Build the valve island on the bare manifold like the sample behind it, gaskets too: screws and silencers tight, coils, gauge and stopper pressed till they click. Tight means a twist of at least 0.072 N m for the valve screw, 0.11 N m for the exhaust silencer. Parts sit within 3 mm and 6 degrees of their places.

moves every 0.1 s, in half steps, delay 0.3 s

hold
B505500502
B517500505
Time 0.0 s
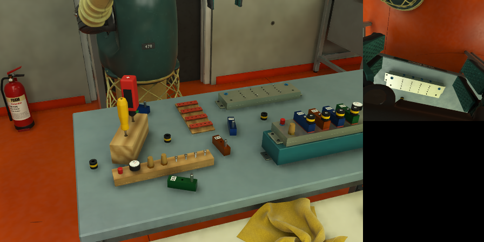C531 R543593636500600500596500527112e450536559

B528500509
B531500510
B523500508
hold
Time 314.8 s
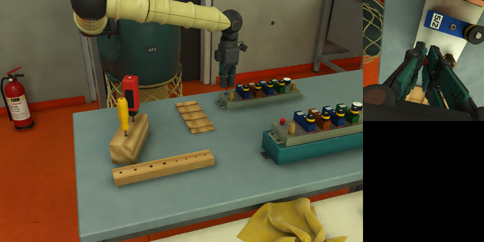C531 R540646565499600500527500404008e430559525

R500512500
R499526502
R499528502
R499522502
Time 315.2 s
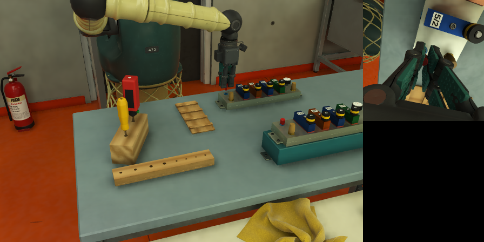C531 R540647565499600500527500404008e430559525

R500518500
R500516500
R500516500
R500516500
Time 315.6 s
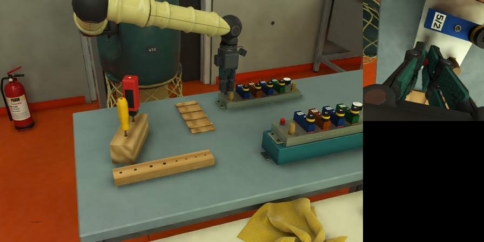C531 R540652565499600500527500404008e431562524

R500522500
R500528500
hold
hold
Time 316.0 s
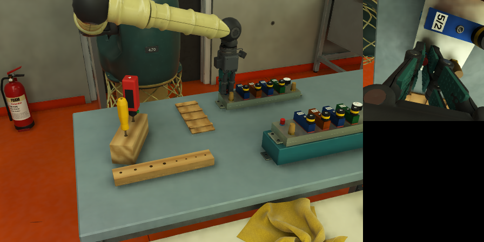C531 R540653565500600499527500404008e432562524

R498514499
R498504499e497508497
R498498499
R500494500
hold
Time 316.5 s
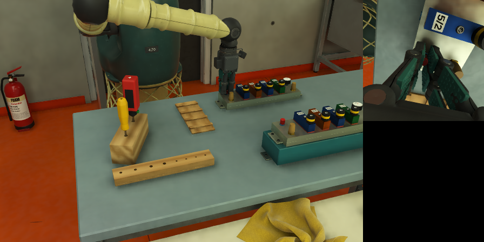C531 R540653565500600500527500404008e431563524

hold
R500492500500500500512
hold
hold
hold
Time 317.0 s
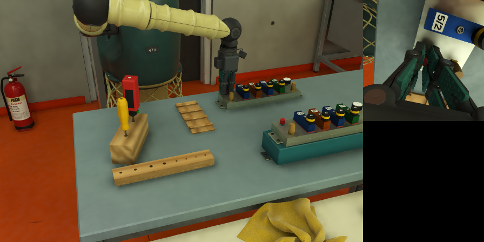C531 R540653565499600500527500404008e431563523

R499492502
R499474502
R497448507
R494424519
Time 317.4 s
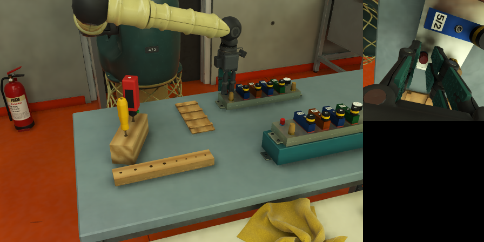C531 R540652565499600500527500404020e431562524

R492408529500500500540
R490402535500500500540
R490408535500500500540
R492420529502500501540
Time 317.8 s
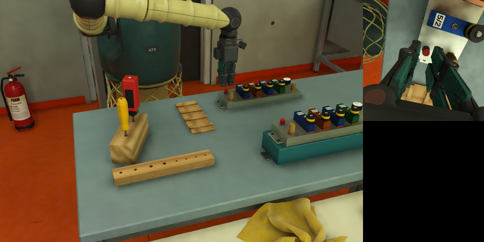C531 R539640567500600500527500404020e428554526

R495440524502500501540
R496464520500500500536
R496484516
R499494508
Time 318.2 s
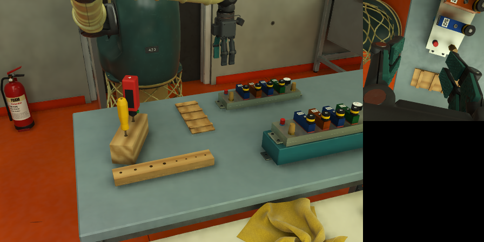C531 R537621574500600500527500404087e426545531

hold
hold
hold
hold
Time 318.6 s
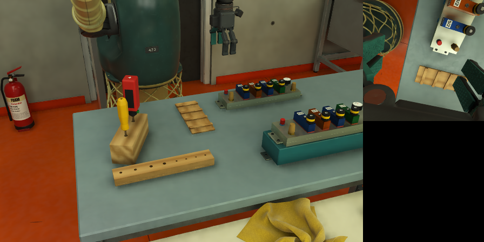C531 R536618577500600500527500404112e426543531

hold
hold
hold
hold
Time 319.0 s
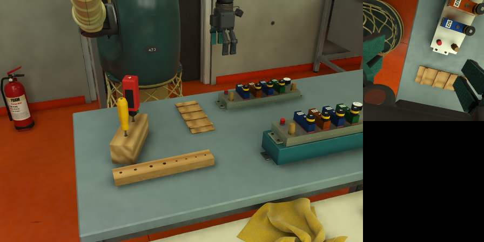C531 R536618577500600500527500404112e426543531

hold
hold
hold
hold
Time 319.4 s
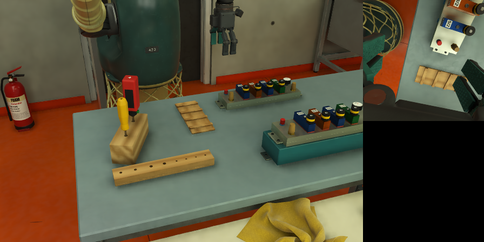C531 R536618577500600500527500404112e426543531

done
